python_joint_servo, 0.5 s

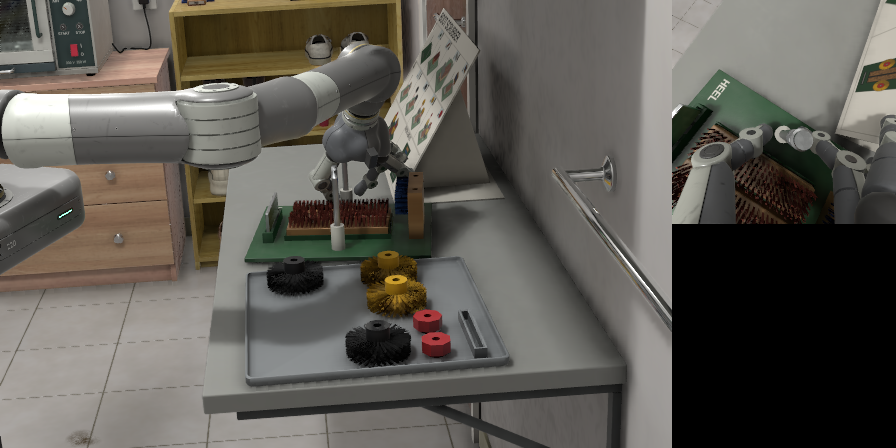R joints -6 89 87 81 -88 77 12, 412 576 54, -32 39 -86, 69 72 7, 30, tips 0 -28 176, 30 122 159, 0 25 178, -30 123 158. Torso joints 719. Camera 1124 -1166 690, -37 86 -35, 93 37 -5
arm.servo_j([-0.097, 1.553, 1.522, 1.422, -1.542, 1.352, 0.215])
arm.gripper.move(0.030)
arm.move_thumb(0.000, -0.028, 0.176)
arm.move_index(0.030, 0.122, 0.159)
arm.move_middle(0.000, 0.025, 0.178)
arm.move_ring(-0.030, 0.123, 0.158)
torso.move(0.719)

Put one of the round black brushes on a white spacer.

arm.servo_j([-0.094, 1.547, 1.561, 1.426, -1.565, 1.398, 0.216])
arm.move_index(0.030, 0.124, 0.157)
arm.move_ring(-0.030, 0.124, 0.158)
torso.move(0.726)
